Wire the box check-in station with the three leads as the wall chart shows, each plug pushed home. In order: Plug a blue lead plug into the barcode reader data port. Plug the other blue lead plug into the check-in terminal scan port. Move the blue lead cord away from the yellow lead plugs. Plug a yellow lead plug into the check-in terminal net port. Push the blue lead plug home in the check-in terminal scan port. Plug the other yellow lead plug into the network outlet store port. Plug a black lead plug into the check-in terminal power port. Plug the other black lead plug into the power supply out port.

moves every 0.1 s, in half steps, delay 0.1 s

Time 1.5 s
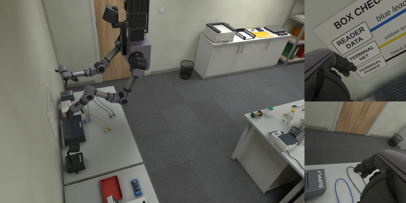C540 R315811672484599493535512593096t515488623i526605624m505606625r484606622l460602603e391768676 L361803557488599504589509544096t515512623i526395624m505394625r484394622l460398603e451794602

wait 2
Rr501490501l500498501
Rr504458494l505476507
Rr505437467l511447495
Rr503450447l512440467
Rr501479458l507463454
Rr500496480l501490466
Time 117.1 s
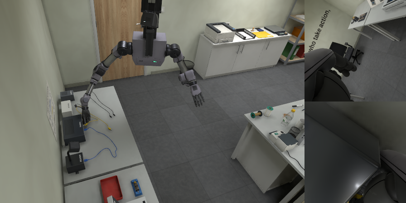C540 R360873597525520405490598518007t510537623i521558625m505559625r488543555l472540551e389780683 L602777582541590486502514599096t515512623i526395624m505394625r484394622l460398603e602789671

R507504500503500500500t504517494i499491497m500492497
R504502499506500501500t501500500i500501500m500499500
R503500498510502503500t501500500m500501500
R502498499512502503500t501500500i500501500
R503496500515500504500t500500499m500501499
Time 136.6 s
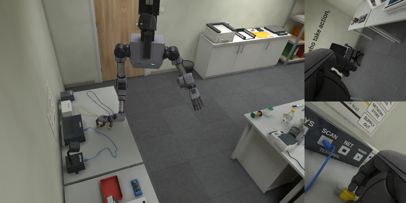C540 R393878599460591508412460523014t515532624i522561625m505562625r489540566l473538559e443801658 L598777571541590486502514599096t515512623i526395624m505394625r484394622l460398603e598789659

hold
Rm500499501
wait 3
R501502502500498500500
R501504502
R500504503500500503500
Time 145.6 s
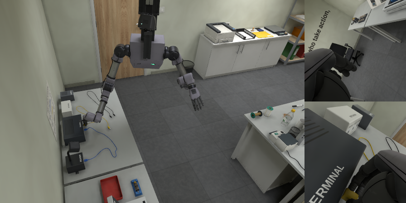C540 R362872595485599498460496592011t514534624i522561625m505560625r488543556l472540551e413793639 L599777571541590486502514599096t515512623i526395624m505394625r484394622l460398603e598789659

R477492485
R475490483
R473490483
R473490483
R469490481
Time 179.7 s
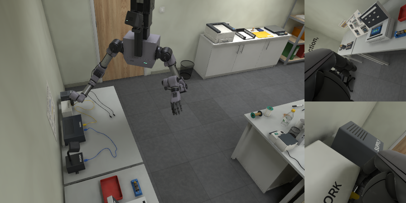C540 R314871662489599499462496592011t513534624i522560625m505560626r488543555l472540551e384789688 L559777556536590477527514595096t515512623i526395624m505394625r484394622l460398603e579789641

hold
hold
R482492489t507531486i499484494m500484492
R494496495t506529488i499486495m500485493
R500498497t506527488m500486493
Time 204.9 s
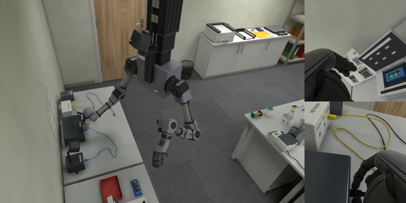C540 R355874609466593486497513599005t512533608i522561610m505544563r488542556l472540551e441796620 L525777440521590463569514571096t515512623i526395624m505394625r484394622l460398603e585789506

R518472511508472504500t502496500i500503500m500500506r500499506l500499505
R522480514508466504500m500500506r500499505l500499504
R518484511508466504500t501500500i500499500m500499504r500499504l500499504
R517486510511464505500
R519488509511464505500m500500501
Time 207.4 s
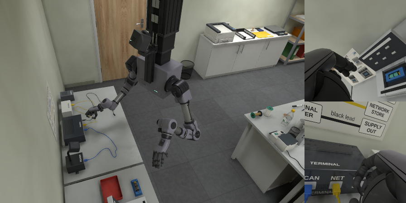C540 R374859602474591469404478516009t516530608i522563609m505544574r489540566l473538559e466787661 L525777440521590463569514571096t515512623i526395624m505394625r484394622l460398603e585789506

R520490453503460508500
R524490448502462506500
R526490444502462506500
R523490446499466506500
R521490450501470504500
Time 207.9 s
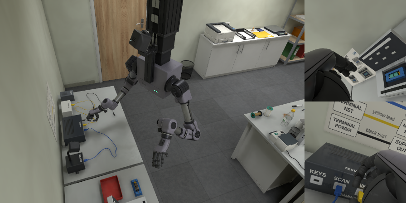C540 R380857589480591464406472482009t516529608i522563610m505544574r489540566l473538560e466787661 L525777440521590463569514571096t515512623i526395624m505394625r484394622l460398603e585789506

R517492458502472503500e520516476
R518494460502474503500
R517494463501476504500
R517494465504476505500
R520494456504472505500
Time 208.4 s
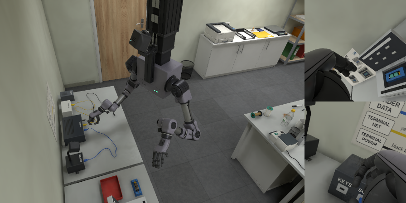C540 R385855578485591460414468459009t516529608i522563610m505544574r489540566l473538560e471791656 L525777440521590462569514571096t515512623i526395624m505394625r484394622l460398603e585789506

R524492445504466505500
R528490440503462508500
R528490440503460508500
R528490443504462505500
R524488445504464505500
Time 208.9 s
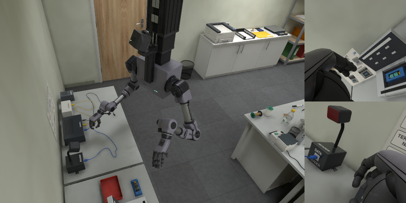C540 R392853564492591459432465435009t516529608i522563610m505544574r489540566l473538560e470793650 L525777440521590462569514571096t515512623i526395624m505394625r484394622l460398603e585789506

R516492464502476503500
hold
hold
R500502503
hold
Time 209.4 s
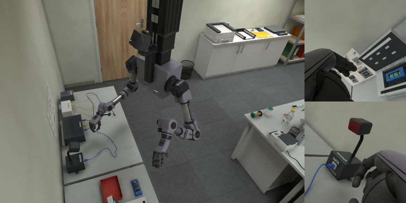C540 R395851556496591460445464424009t516529608i522563610m505544574r489540566l473538560e467795647 L525777440521590463569514571096t515512623i526395624m505394625r484394622l460398603e585789506

B495499493
B486497480
B475496465
B465495451
B457494439
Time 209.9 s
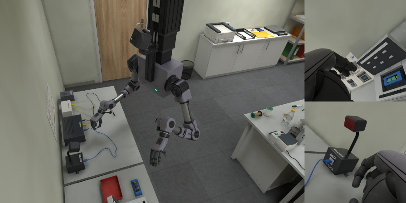C540 R396851567494591460441464427009t516529608i522563610m505544574r489540566l473538560e473795654 L520777444519590461572514568096t515512623i526395624m505394625r484394622l460398603e583789507

B451493431
B448493427
B448493428
B450494429
B455494436
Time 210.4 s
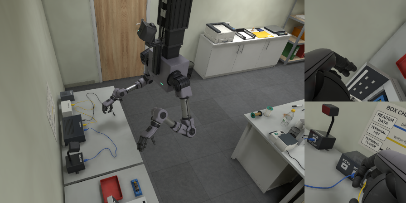C540 R412851618485591462425464444009t516529608i522563610m505544574r489540566l473538560e507795684 L502777468509590458587514548096t515512623i526395624m505394625r484394622l460398603e578789514

B463495447
B471496458
B482497474
B493499489
hold
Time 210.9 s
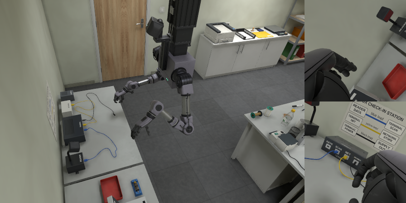C540 R431851652478591466416464458009t516529608i522563610m505544574r489540566l473538560e537795700 L492777489501590457594513532096t515512623i526395624m505394625r484394622l460398603e575789520

hold
hold
R501500502
hold
hold
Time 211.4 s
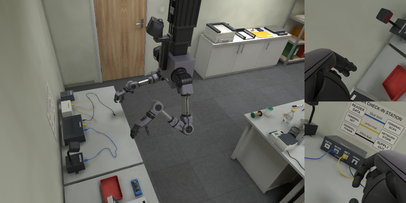C540 R431851652478591466416464459009t516529608i522563610m505544574r489540566l473538560e537795699 L492777489501590457594514531096t515512623i526395624m505394625r484394622l460398603e575789519

R491528494499498496500
R483556490499496488500
R475572486499496486500
R475572486499496486500
R479566488501496487500
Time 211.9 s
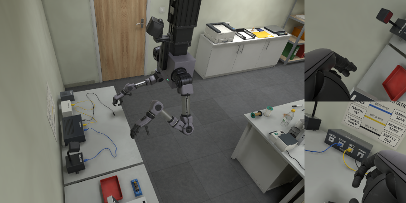C540 R427862650486593465415470457009t516529608i522563610m505544574r489540566l473538560e530797695 L492777489501590457594514531096t515512623i526395624m505394625r484394622l460398603e575789519

R484550492500496490500
R492528496
hold
hold
hold
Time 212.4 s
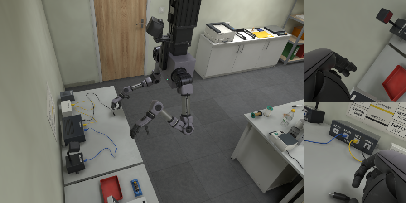C540 R425871648492593464414475455009t516529608i522563610m505544574r489540566l473538560e521798690 L492777489501590457594514531096t515512623i526395624m505394625r484394622l460398603e575789519

R493510490505504486500
R487524482510506473500
R483528473512504469500
R485528476512504469500
R488532479512504472500
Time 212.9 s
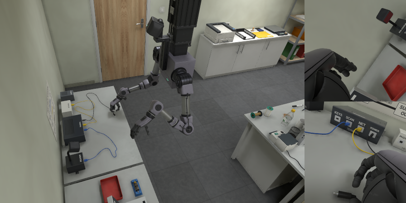C540 R423876645508595470410494457009t516529608i522563610m505544574r489540566l473538560e515800683 L492777489501590457594514531096t515512623i526395624m505394625r484394622l460398603e575789519

R488536484510504476500
R493532490507502485500
R498526497
R502514499
hold
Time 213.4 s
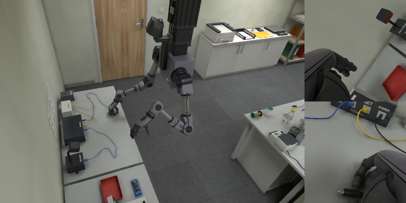C540 R422884642521594475409510459009t516529608i522563610m505544574r489540566l473538560e504799673 L492777489501590457594514531096t515512623i526395624m505394625r484394622l460398603e575789519

hold
R501502502t500502500i500498500
Rt500505500i500495500
hold
Rt500504500i500495500
Ri500495500
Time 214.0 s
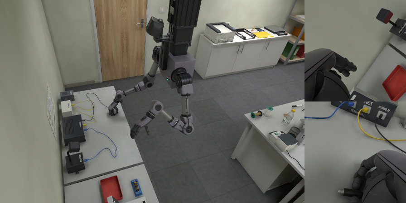C540 R422884642521595475409509459003t516533608i522559609m505544574r489540566l473538560e504799673 L492777489501590457594514531096t515512623i526395624m505394625r484394622l460398603e575789519

Rt500498500i500499500
Rt501503497i500496497m500500498r500500498l500500499
Rt501509495i499492494m500500497r500500497l500500497
Rt502513493i499489493m500500497r500500497
Rm500500497r500500497l500500498
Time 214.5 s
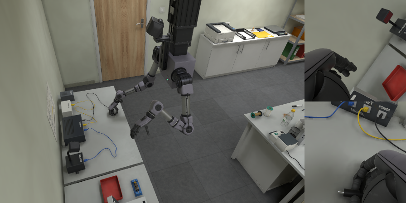C540 R422885642521595476409510459000t516534607i522556608m505544573r489540565l473538558e504799673 L492777489501590457594514531096t515512623i526395624m505394625r484394622l460398603e575789519

Rt501509497i499492497m500500497r500500497l500500498
Rt501505499i499496499m500500497r500500497l500500498
Rm500500497r500500497l500500498
R500496500500502500500t502505498m500500497r500501497l500500498
R502480503500504500500m500500497r500501497l500501498
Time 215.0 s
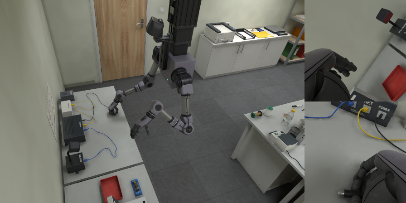C540 R422884642521595475409510459000t515535608i522555609m505544568r489540560l473538555e504799673 L492777489501590457594514531096t515512623i526395624m505394625r484394622l460398603e575789519

R503460510501508502500t502507497i500494497m500500497l500501498
R503450525501518504500
R507448537499528506500m500501498r500501499l500501498
R512454543497534507500t502509496i500492496
R512460543499536508500t502510496i499491495r500501499l500501499
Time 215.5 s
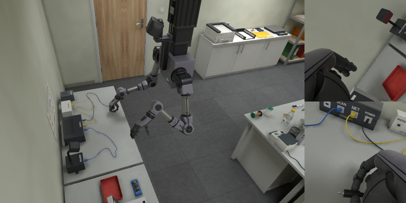C540 R423875647515595473405507471000t515535608i522555609m505544564r488541557l473539552e514800678 L492777489501590457594514531096t515512623i526395624m505394625r484394622l460398603e575789519

R510462545500536507500t502512495i499490494r500501499
R509460543500536507500t503513494i499489493l500501500
R509462543499534508500t503514493i499487492
R512464543499534508500
R512466551499536508500
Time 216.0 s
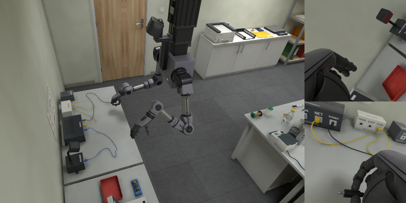C540 R425864658499595470400500503000t515536608i522555609m505545563r488543556l472540551e528799686 L492777489501590457594514531096t515512623i526395624m505394625r484394622l460398603e575789519

R513470555501536509500
R514478567501534509500
R515484575499536508500
R517488581499536508500
R516490580499536508500
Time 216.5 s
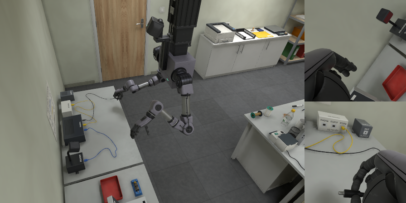C540 R428857674483595473406493535000t514536608i522555609m505545563r488543555l472540551e537796696 L492777489501590457594514531096t515512623i526395624m505394625r484394622l460398603e575789519

R517492581500536507500
R517490581501536509500
R517490581500536510500
R516490580499536508500
R516490583499536508500
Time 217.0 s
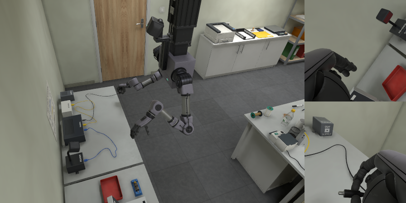C540 R432854696468593480423487562000t514536608i522555609m505545563r488543555l472540551e542789709 L492777489501590457594514531096t515512623i526395624m505394625r484394622l460398603e575789519

R516490580500536507500t504512494i499488493m500500499
R515492571500532507500t504514493i499487492
R511494559500526507500
R506496535501516504500t504512494i499489493
Rt503507497i499493496
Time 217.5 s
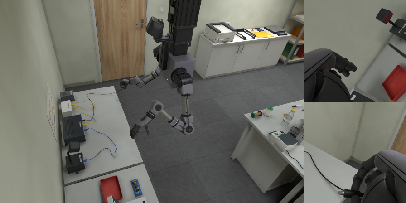C540 R435851716458590490445483582000t515536608i522555609m505545562r488543555l472540551e543782719 L492777489501590457594514531096t515512623i526395624m505394625r484394622l460398603e575789519

R500500500t503506498i500494497
hold
hold
Rt502507497 B503498501
B508493505
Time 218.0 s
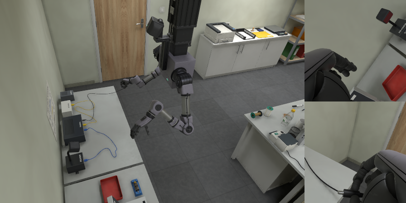C540 R436851717457590492447482583000t516535609i522555610m505545562r488543555l472540551e543782720 L492777489501590457594514531096t515512623i526395624m505394625r484394622l460398603e575789519

B516485509
B525477514
B532471517
B538466521
B544461524
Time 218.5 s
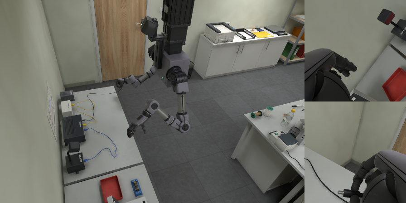C540 R420851718457590490444482581000t516535609i522555610m505545562r488543555l472540551e527782724 L484777491502590457593514535096t515512623i526395624m505394625r484394622l460398603e567789525

B549457526
B550455527
B551454528
B551454528
B549457527
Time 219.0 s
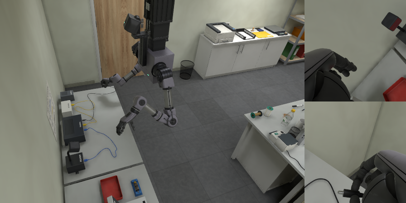C540 R379851716458590486437482575000t516535609i522555610m505545562r488543555l472540551e485782732 L465777497507590458589514543096t515512623i526395624m505394625r484394622l460398603e544789538

B546459525
B542463522
B536468519
B528475516
B521481512
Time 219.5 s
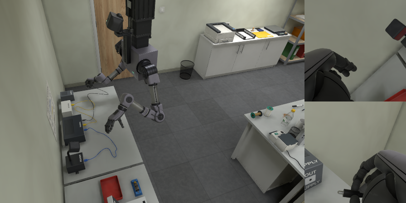C540 R341851711460590482430482570000t516535609i522555610m505545562r488543555l472540551e446782736 L446777500510590458585514551096t515512623i526395624m505394625r484394622l460398603e522789548

B513488507
hold
hold
hold
hold
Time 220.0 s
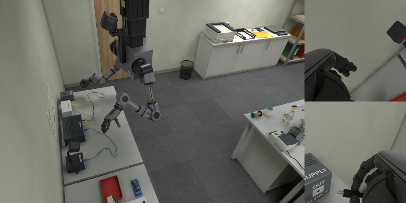C540 R332851709460590481429483568000t516535609i522555610m505545562r488543555l472540551e436782737 L442777500511590459584514553096t515512623i526395624m505394625r484394622l460398603e516789550

hold
hold
hold
hold
R490526500497508500500
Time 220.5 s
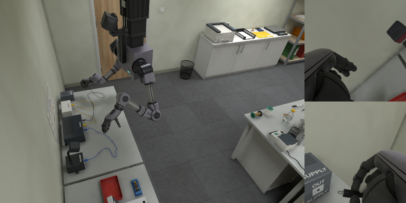C540 R332851709460590481429482568000t516535609i522555610m505545562r488543555l472540551e436782737 L442777500511590459584514553096t515512623i526395624m505394625r484394622l460398603e516789550

R480552497493516497500
R475566493493520497500
R475566496493522497500t502508496i500493495
R479558498493520497500t502510495i499491494
R484544499494514499500t502511495i499490494
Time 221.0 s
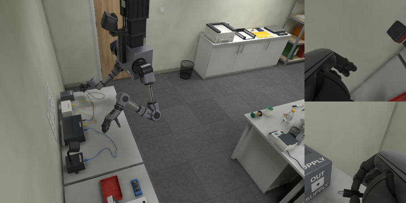C540 R327865708459589482440488579000t516535608i522555609m505545562r488543555l472540551e432791725 L442777500511590459584514553096t515512623i526395624m505394625r484394622l460398603e516789550

R490526500497508500500t502512494i499489493
Rt503514493i499488492
Rt503509496i500491495
Rt503506498i500494497
hold
